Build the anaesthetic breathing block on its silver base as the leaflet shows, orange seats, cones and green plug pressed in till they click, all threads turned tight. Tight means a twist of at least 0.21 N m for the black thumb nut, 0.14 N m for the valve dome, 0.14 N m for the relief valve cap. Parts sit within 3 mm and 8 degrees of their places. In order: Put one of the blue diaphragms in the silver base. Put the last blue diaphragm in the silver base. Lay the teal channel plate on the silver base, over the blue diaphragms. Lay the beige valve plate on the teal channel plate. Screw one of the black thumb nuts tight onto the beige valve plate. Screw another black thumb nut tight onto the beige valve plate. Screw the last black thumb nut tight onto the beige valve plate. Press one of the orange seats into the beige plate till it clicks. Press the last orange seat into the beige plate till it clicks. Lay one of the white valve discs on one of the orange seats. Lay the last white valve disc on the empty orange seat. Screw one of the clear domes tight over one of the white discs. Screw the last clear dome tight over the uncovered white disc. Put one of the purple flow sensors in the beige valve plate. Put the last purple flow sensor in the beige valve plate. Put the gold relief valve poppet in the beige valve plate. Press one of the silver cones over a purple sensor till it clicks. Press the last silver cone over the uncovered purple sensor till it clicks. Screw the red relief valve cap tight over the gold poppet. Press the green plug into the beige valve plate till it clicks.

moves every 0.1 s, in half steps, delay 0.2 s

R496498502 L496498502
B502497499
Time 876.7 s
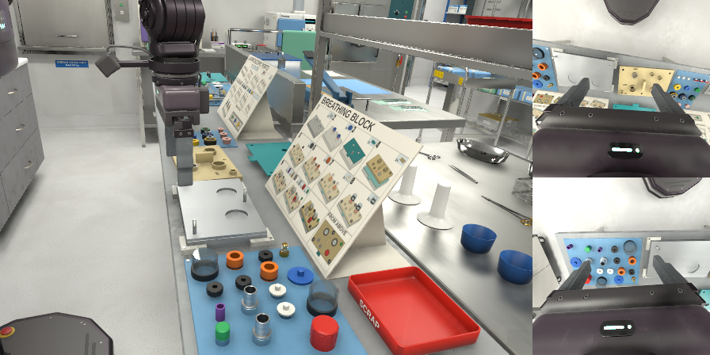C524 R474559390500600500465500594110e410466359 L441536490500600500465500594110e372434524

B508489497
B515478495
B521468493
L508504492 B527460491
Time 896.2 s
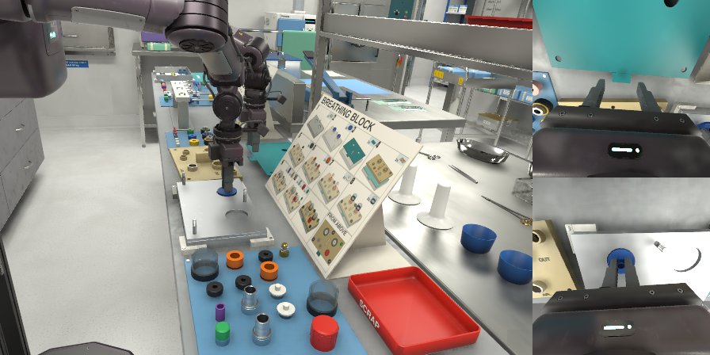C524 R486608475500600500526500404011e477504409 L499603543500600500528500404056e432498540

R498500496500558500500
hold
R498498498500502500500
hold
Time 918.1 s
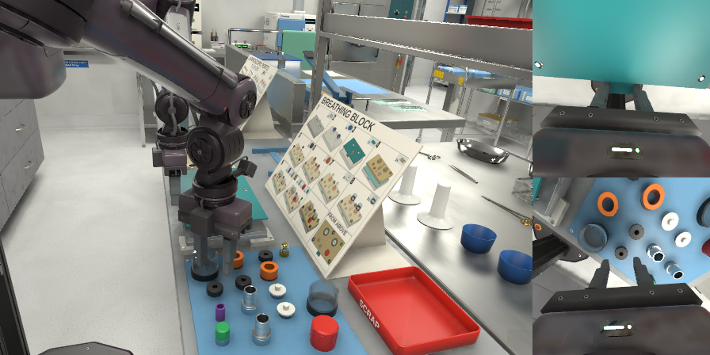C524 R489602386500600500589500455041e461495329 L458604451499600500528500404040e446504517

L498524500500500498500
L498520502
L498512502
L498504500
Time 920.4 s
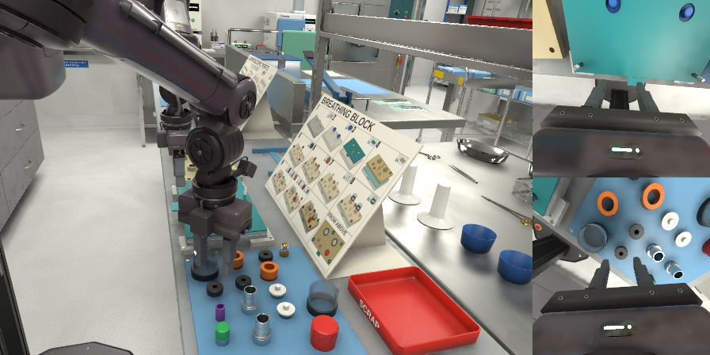C524 R489602386500600500589500455041e461495329 L459596464500600500529500404045e442498526

L505496622500496500500
L505498622e429480563
L505498620502496500500
L505496622
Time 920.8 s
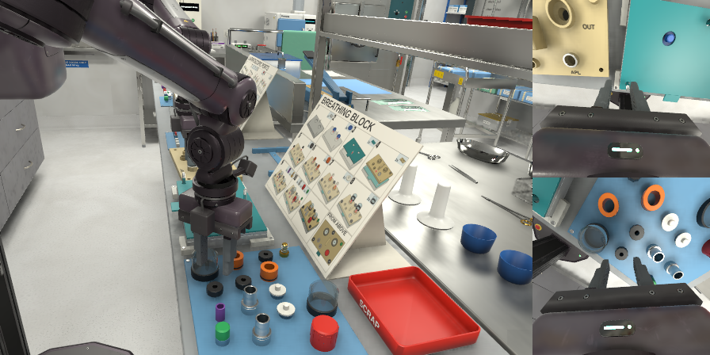C524 R489602387500600500589500455041e461495329 L460596488500600500532500405032e426495546

L503496622500496500500
L503498618500496500500
L503506604
L504512584500498500500
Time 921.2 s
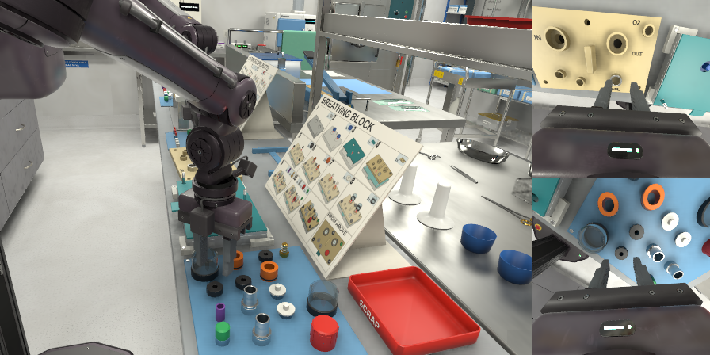C524 R489602386500600500589500455041e461495329 L462595519500600500535500406032e410492557

L500520546
L499522512
L500514500
hold
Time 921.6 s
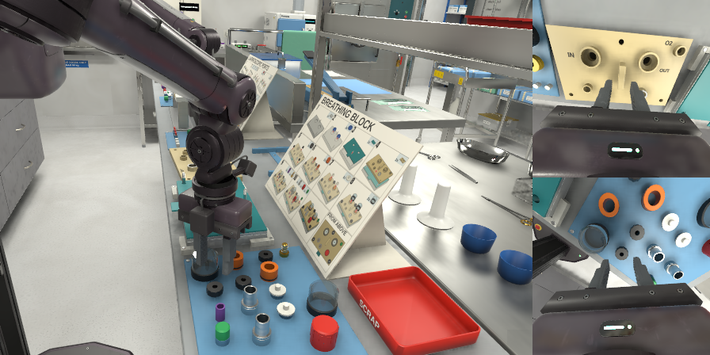C524 R489602387500600500589500455041e461495329 L462599534500600499536500407032e403493560

hold
L496498498
L498500498
L498510498e512496495
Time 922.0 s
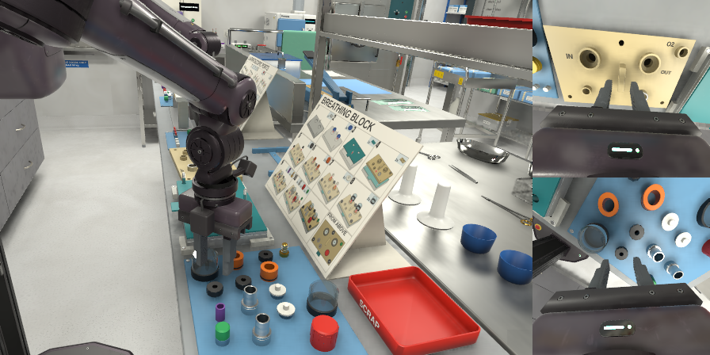C524 R489602387500600500589500455041e461495329 L462600534500600500536500407032e403494560

L498522498e514504495
L500534500e518514493
L498544500
L498536500
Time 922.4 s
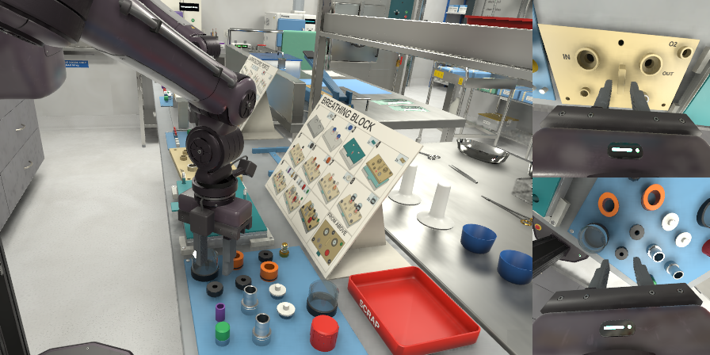C524 R489602387500600500589500455041e461495329 L462604533500600500536500407032e404494559

L498522500
L498510498
hold
hold
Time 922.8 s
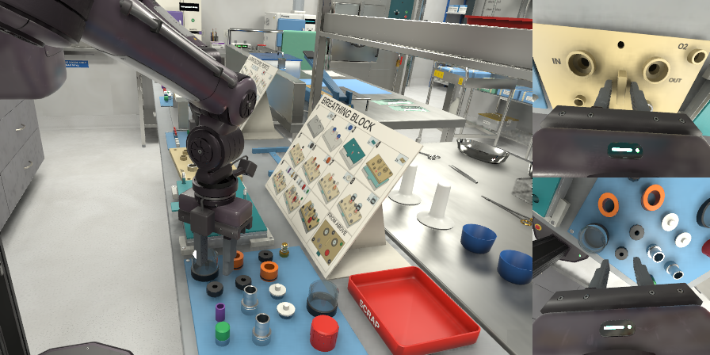C524 R489602387500600500589500455041e461495329 L463611533500600500536500407032e407497558

L498498500500498498468
hold
L498498500500500500500
hold
hold
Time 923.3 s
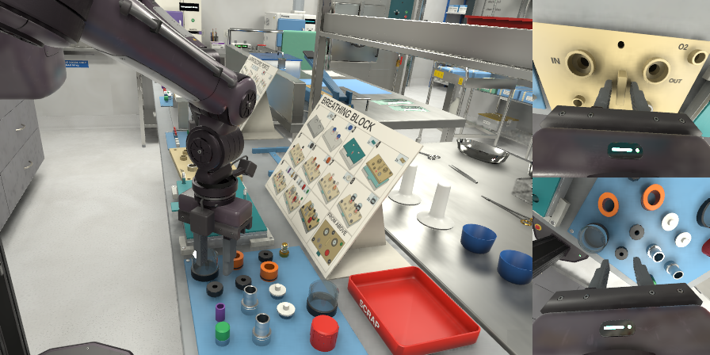C524 R489602387500600500589500455041e461495329 L463611533501600500536500407032e407498558

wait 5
L498498498
hold
hold
L498486498
L498468498
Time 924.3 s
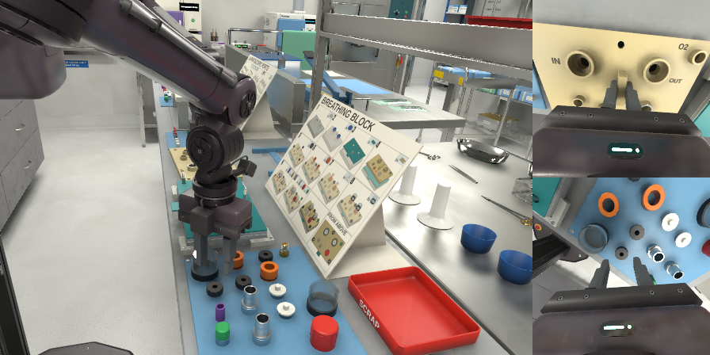C524 R489602387500600500589500455041e461495329 L463611533500600500536500407014e407498558

L500440498
L500420496
L500406494
L501408486
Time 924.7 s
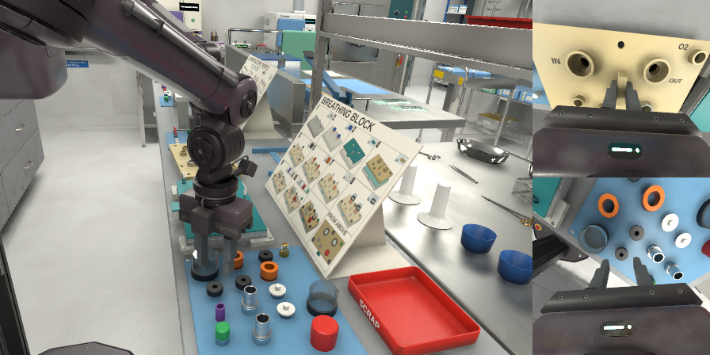C524 R489602387500600500589500455041e461495328 L462605533500600500536500407014e405495559

L512432455502502500500e524474489
L521462423e555482476
L526482401500504500500e569490467
L525492393e576498459
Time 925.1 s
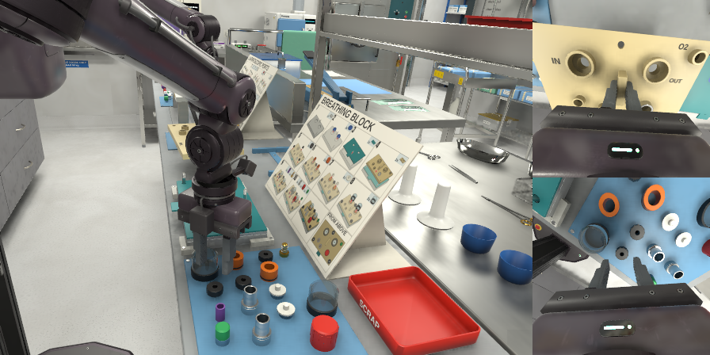C524 R488601387500600500589500455041e461495329 L463589529500600500536500407014e403489559

L525494393500506500500e578502453
L523494395e578504445
L521494397498504498500e571506441
L523492397498504498500e567504437
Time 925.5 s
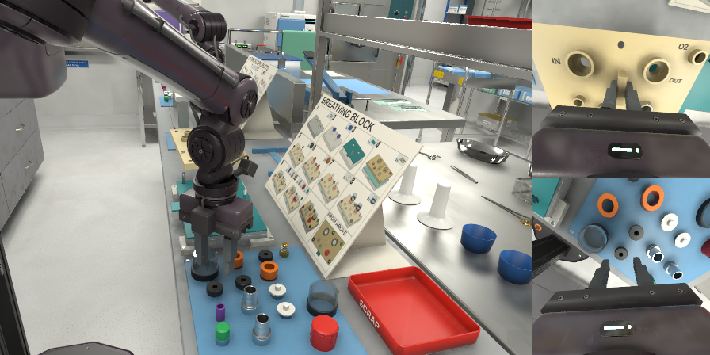C524 R489602387500600500589500455041e461495329 L470588506500600501534501406014e419488551

L523494397500504500500e567506429
L525494397500504500500e564508419
L525494397500504498500e557508419
L522494399498504498500e548506418
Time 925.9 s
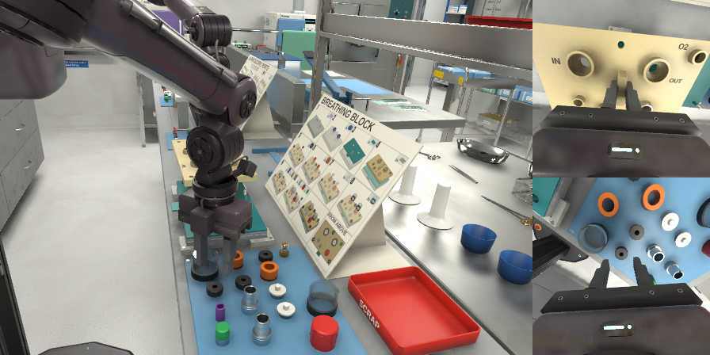C524 R489602387500600500589500455041e461495328 L475588483500600500531500405014e434490537

L518498415
L513502437500502500500
L505508468500502500500
L500510492
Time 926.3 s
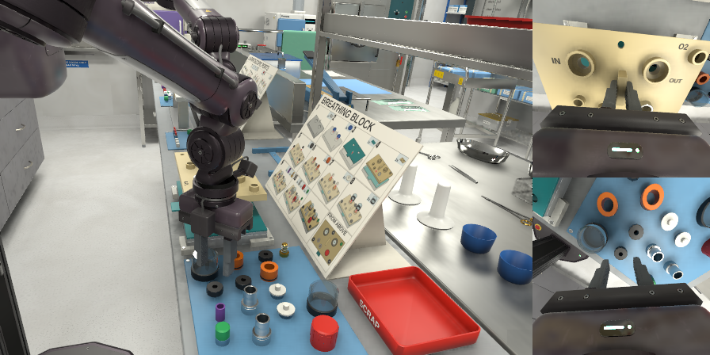C524 R489602386500600500589500455041e461494329 L481589461501600500529500404014e445492520

L496504506
hold
hold
hold
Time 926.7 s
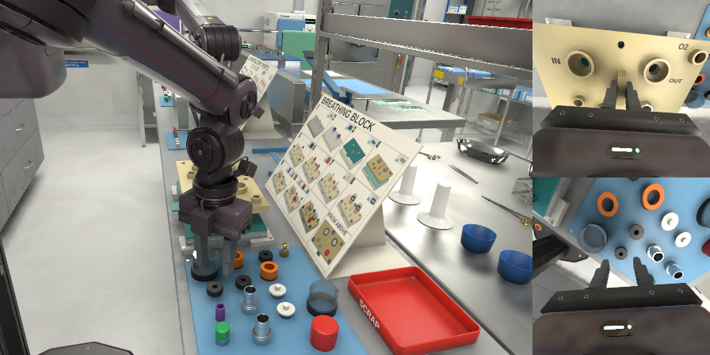C524 R489602386500600500589500455041e461494329 L483592457501600500528500404014e447494516

L498492500
hold
L496496502
L496504504
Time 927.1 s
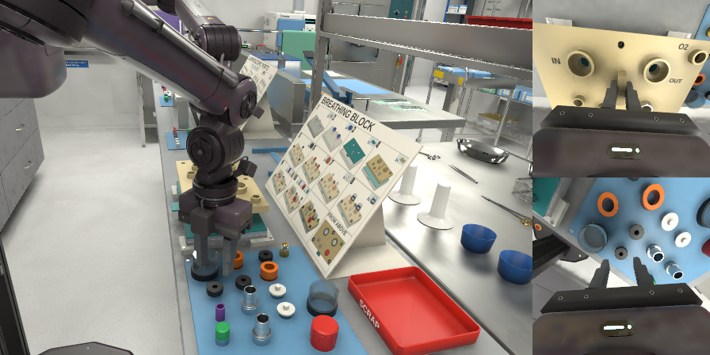C524 R489602386500600500589500455041e461495329 L483592457501600500528500404014e447494516

L496508504
L498506502502500500500
L498504502
L496502502
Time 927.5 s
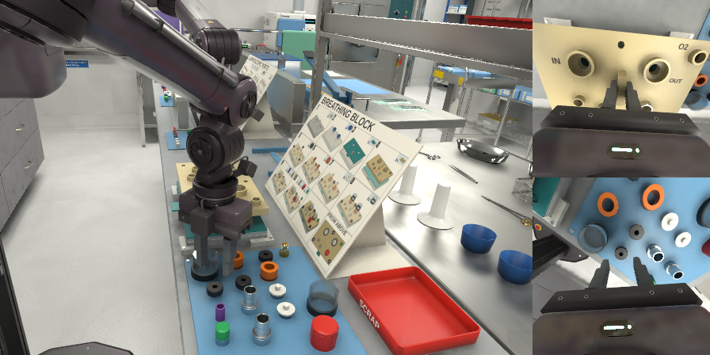C524 R489602386500600500589500455041e461495329 L482594457501600500528500404014e447495515

L496500502
hold
hold
hold
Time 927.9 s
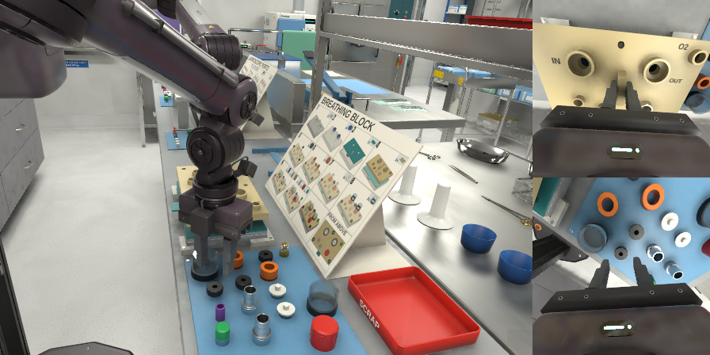C524 R489602386500600500589500455041e461495329 L483596457501600501528500404014e447497515

hold
hold
L496490502
hold
L496492502
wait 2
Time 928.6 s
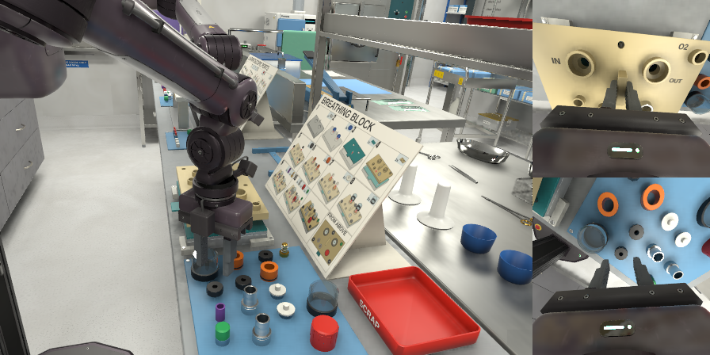C524 R489602386500600500589500455041e461495329 L483596457501600501528500404014e447497515

L496506500
L496520500
L494522502
L496514502
L496504502
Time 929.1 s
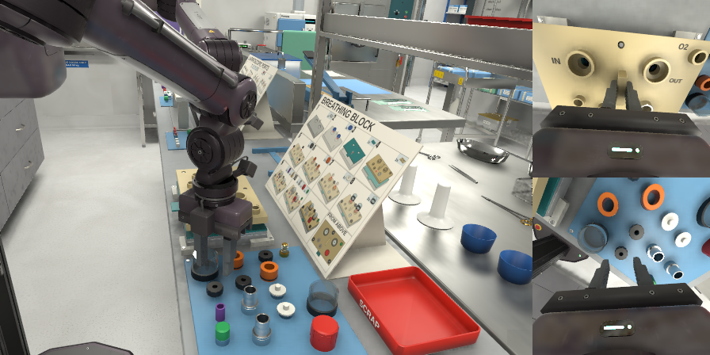C524 R489602386500600500589500455041e461495329 L482599457501600501528500404014e447499514

hold
L496494500500500500500
hold
L498500500500500500513
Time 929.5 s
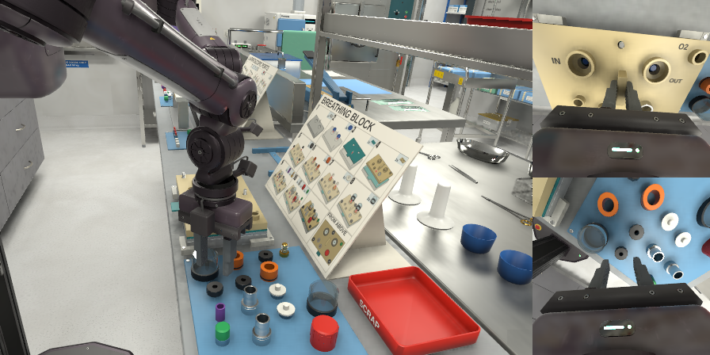C524 R489602386500600500589500455041e461494329 L482602457500600500528500404014e447500514

hold
hold
hold
hold
hold
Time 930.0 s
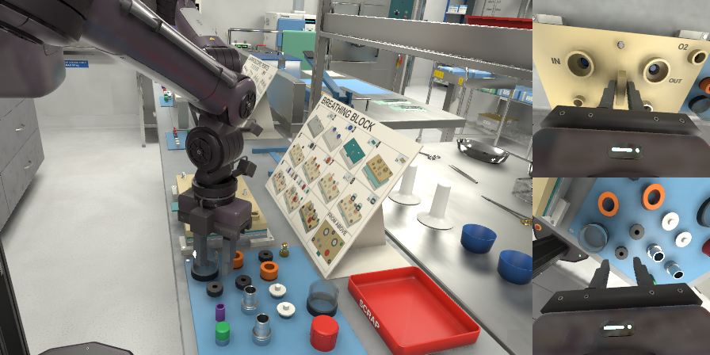C524 R489602386500600500589500455041e461494329 L482602457500600500528500404027e447500514

hold
hold
L496498502
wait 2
R498510500 L498480502
R498526500 L496458504
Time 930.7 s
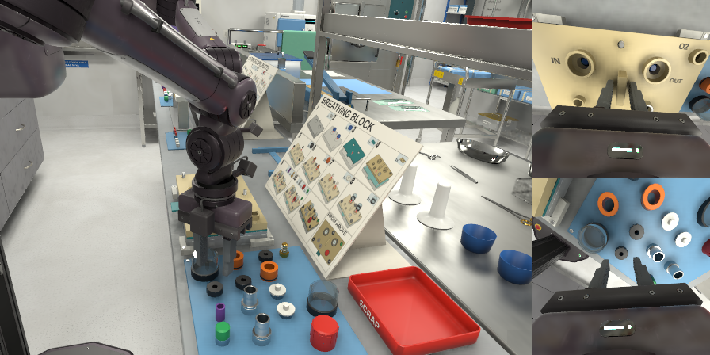C524 R489602386500600500589500455041e461495329 L482603457500600500528500404027e447500514

R496544502 L489432519
R496552502e513534513 L480420537e484436541
R498542502e506532510 L465438570e467432562
R498526500500500498460 L448468598e450458584
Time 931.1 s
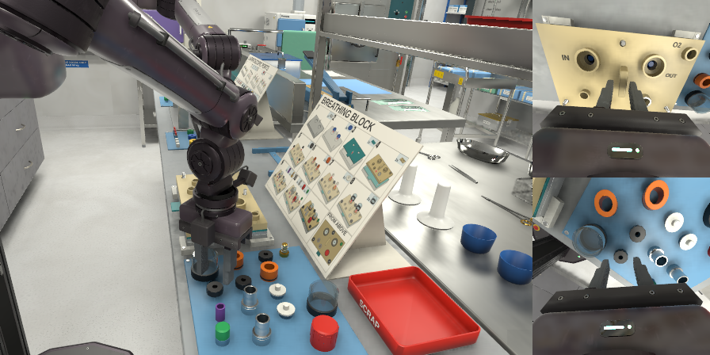C524 R489608386499600500589501455041e463497330 L481594459501600500528500404027e446496517

R498510502500500498460 L441482609
R496502502500500500460 L443486611
L445488611
R498498500500500500464 L445488607
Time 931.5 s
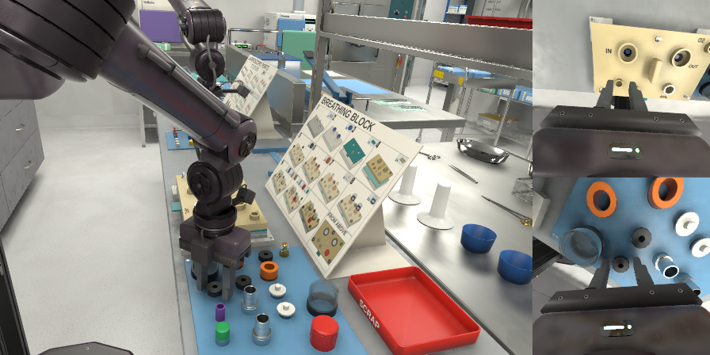C524 R489615386500600500589500455041e464501332 L474585475501600500528500404027e435485535

L443488609e405490568
L443488609
R498498500 L443488609
L443488609
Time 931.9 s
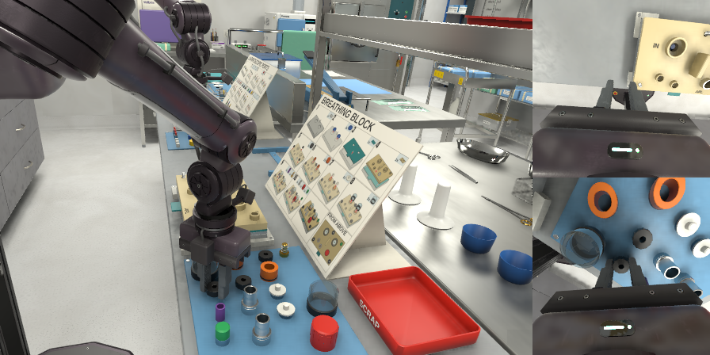C524 R489615386500600500589500455027e464501332 L460582502501600500528500404027e415483553

L445486609
L445488609
L445488605
L450488596
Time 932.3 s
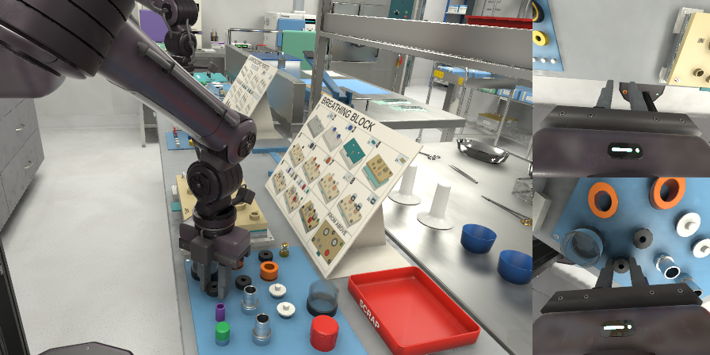C524 R489615387500600500589500455027e464501332 L448579527501600500528500404027e388486563

L463490572
L476494543
L491496520
L498498504
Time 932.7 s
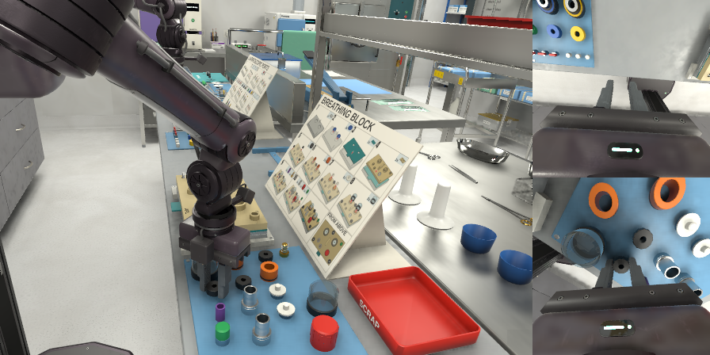C524 R488615387500600500589500455027e464501332 L437577547501600499528499404027e367493564

hold
hold
hold
hold
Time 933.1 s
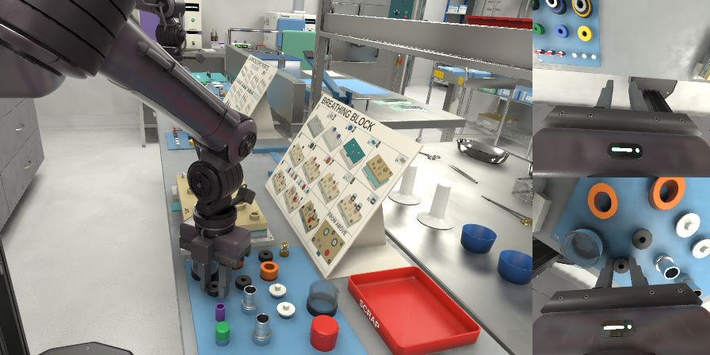C524 R489615387500600500589500455027e464501332 L436577550500600500528500404027e366493564

hold
L500498498
hold
hold
hold
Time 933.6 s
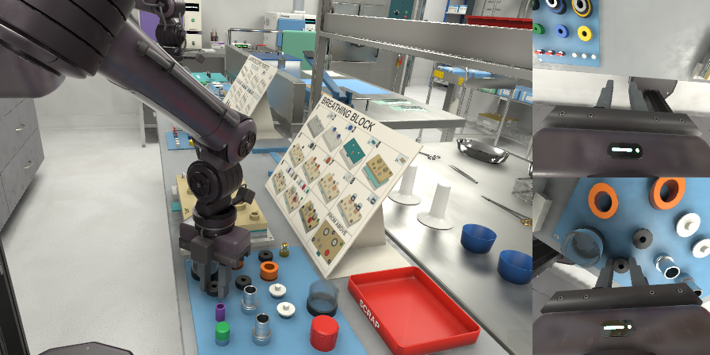C524 R489615387500600500589500455027e464501332 L436577550500600500528500404027e366493564

R498484498
R498466500
R496440504500498500500
R493422514500492500500
R478430543500474500500
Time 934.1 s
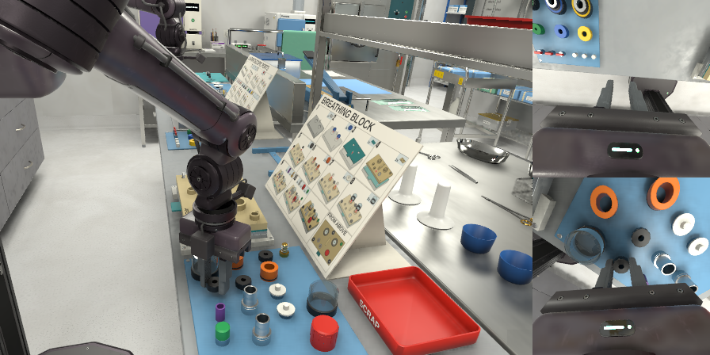C524 R489611387500600500589500455027e463500331 L436577550500600500528500404027e366493564

R467448576498456500500
R462460594498446500500
R460468598500444502500e553484574
R460472594500446502500e550484580
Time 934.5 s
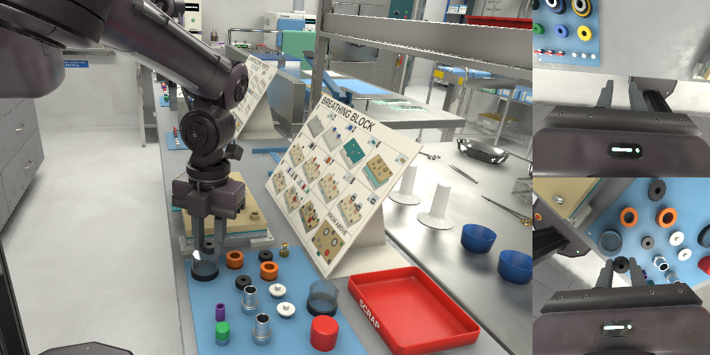C524 R485597396500600500596500473027e465495333 L436577549500600500528500404027e366493564

R462472588500448500500e544484582 Le504494498
R467482570502458500500e531492571
R476494551502470500500e522494555
R487508525500484500500e513502531
